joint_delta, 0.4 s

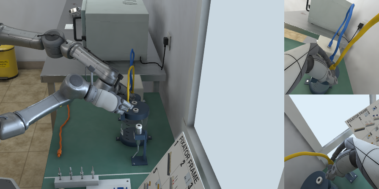R joints 66 42 -61 93 23 -56 136, 843 -79 239, 50 67 -55, 79 -62 -4, 2, tips 18 39 122, 19 66 123, 7 49 68, -11 47 60. L joints 92 14 -95 35 -129 97 -2, 838 163 151, 75 35 -56, 46 -89 5, 1, tips 18 -40 121, 19 -66 123, 7 -49 67, -11 -47 60. Torso joints 669. Base. Camera 990 -1242 919, -7 88 -48, 99 10 4

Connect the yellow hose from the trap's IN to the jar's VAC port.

R501498499494502503498498t502511496i501491496m500500500r500500500 L486487499475497485495499t504468482i506530479m500500500r500500500 B500500500
